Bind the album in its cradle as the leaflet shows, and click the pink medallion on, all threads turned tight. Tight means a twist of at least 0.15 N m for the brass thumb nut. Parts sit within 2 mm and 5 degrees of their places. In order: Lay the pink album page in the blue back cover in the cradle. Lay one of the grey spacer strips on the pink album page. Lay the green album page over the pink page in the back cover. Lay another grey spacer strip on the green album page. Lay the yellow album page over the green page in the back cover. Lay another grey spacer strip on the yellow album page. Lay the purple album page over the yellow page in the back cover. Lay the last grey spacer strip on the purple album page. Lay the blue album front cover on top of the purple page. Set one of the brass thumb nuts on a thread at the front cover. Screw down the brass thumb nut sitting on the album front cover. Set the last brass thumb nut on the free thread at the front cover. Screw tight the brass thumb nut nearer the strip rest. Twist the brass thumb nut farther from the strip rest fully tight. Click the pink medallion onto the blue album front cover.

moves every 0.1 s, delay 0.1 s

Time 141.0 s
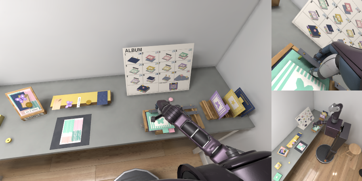C554 R531664334497600506491494599011t512528604i520552605m505552606r492534555l482533550e578615257

Rm500500499
hold
hold
hold
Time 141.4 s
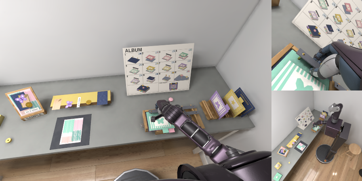C554 R531664334497600506491494599012t512527604i520552605m505551605r492534555l482533550e578615257

hold
hold
R498499500
hold
R498500500
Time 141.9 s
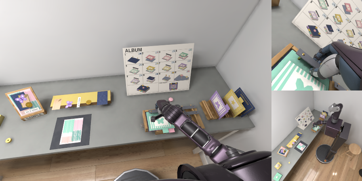C554 R531664334497600506491494599012t512527604i520552605m505551605r492534555l482533550e578615257

hold
R499500499
hold
hold
hold
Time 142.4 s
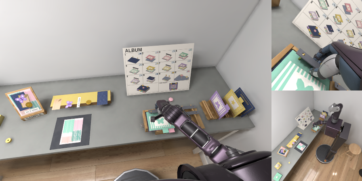C554 R531664334497600506491494599012t512527604i520552605m505551605r492534555l482533550e578615257

Rt500498500i500502500m500502500
hold
Rt500496500i500503500m500504500
hold
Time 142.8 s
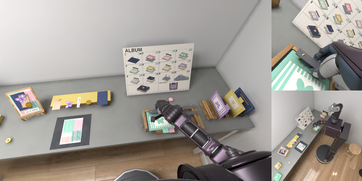C554 R531664334497600506491494599014t512526605i520553605m505553605r492534555l482533550e578615257

Ri500502500
hold
Rt500496500i500504500m500503500
Ri500503500
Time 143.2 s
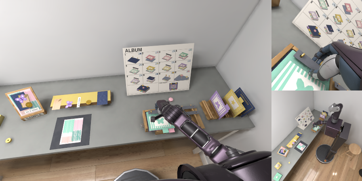C554 R531664334497600506491494599020t512523604i520555605m505556605r492534555l482533550e578615257

hold
hold
hold
hold
R500493500t501503500
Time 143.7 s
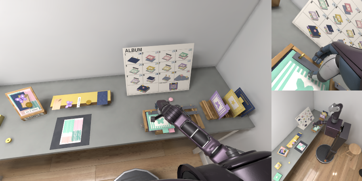C554 R531664334497600506491494599026t512520604i520558605m505558605r492534555l482533550e578615257

R503485500500502500500t501507499i500498500m500498500r500500498l500500499
R515481500502508500500l500500498
R528481500503514501500t500505499i500497500m500497500r500500497l501500498
R541481500504520501500t500499500i500499500m501500500r500500501l500500501
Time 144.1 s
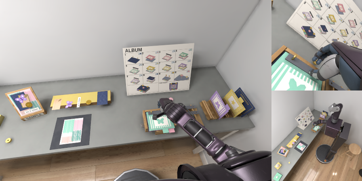C554 R536658334498600507498492600018t513526604i520557605m505557605r492534554l482533549e580614256

R548482500504524501500t500503499i500498499m500498499r500500501l500500501
R551484500505525500500t500499500i500499500m500499500r500500502l500500502
R552485501505525501500t500503500i500498500m500498500r500500499l500500499e507495484
R554486502505525502500r500500497l501500498e507495487
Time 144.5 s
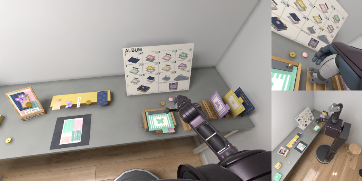C554 R556651334499599514531487594016t513527603i520555605m505555605r492534555l482533550e583612248

R554488503505524502500i500498500m500498500e506496490
R554490503505523503500t500496501i500501500m500500501r500500502l500500502
R554490504505522504500r500500502l500500502
R554490505505521505500m500501500
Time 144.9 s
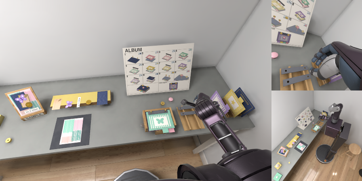C554 R578646336500598521561483577014t513527604i520554605m506554605r492534554l482533549e586610244

R553492505504521506500r500500501e504496502
R553493505505520506500e505496505
R554493506505519506500e505496508
R554494506505518507500e504496511
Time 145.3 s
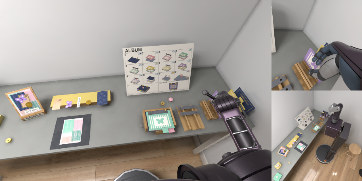C554 R602643338499596528582485555018t513524604i520555605m506555605r492534555l482533550e587609244

R553495507505518507500e504495514
R554495507506518507500e505495518
R553495507506518507500e505494521
R550497506505517507500e505492523
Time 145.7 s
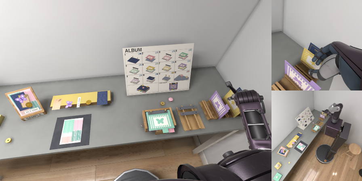C554 R624641341496593536595492531018t513524604i520555605m506555605r492534555l482533550e589607249

R545499506504515506500e505491524
R530504504503511504500e502494519
R515508502502506501500
R504506501
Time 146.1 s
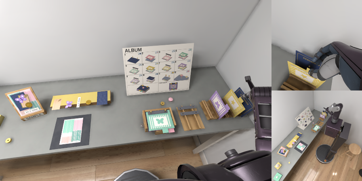C554 R640641343496591542599499512018t513524604i520555605m506555605r492534555l482533550e591604258

R499502500
hold
R499500500500500500500
R499500500
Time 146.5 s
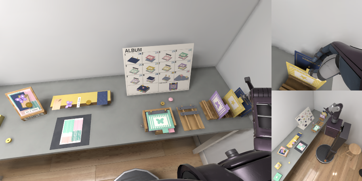C554 R641643343497591542599498512018t513524604i520555605m506555605r492534555l482533550e591604259

R499500500
R498506500
R498513500
R498516499
